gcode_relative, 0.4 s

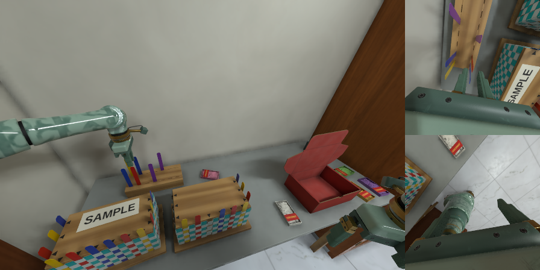R 357 -281 1037, 0 0 -100, 0 -100 0, 110. L 460 452 993, -1 0 -100, -84 -54 1, 22. Base. Camera 145 27 1410, 80 25 -55, 30 -95 0

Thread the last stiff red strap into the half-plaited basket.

T2 G91 G1 X0.1 Y1.1 Z-8.9
